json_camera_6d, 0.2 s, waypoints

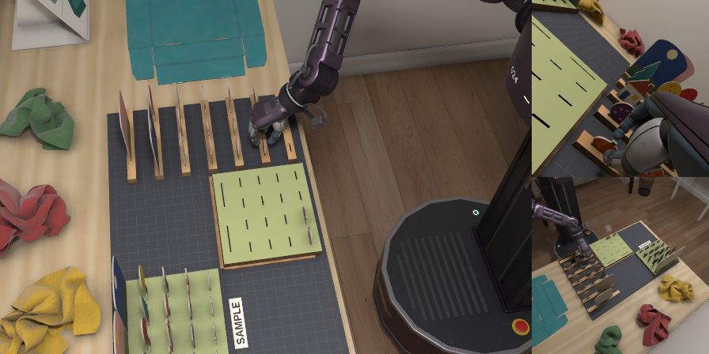R -4 -79 1437, -8 57 82, -98 9 -15, 7, tips 12 25 104, 13 53 105, 5 37 62, -8 33 56, -18 33 50. Base. Camera 1206, 0 -56 -83
{"arm": {"position": [-0.004, -0.079, 1.437], "rotation": [0.155, 0.821, -0.550, -0.985, 0.086, -0.150], "gripper": 0.007, "thumb": [0.012, 0.025, 0.104], "index": [0.013, 0.053, 0.105], "middle": [0.005, 0.037, 0.062], "ring": [-0.008, 0.033, 0.056], "little": [-0.018, 0.033, 0.050]}, "base": [0.000, 0.000, 0.000]}

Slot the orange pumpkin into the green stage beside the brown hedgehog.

{"arm": {"position": [-0.004, -0.074, 1.446], "rotation": [0.154, 0.820, -0.551, -0.985, 0.085, -0.150], "gripper": 0.007, "thumb": [0.012, 0.025, 0.104], "index": [0.013, 0.053, 0.105], "middle": [0.005, 0.037, 0.062], "ring": [-0.008, 0.034, 0.055], "little": [-0.018, 0.033, 0.050]}, "base": [0.000, 0.000, 0.000]}
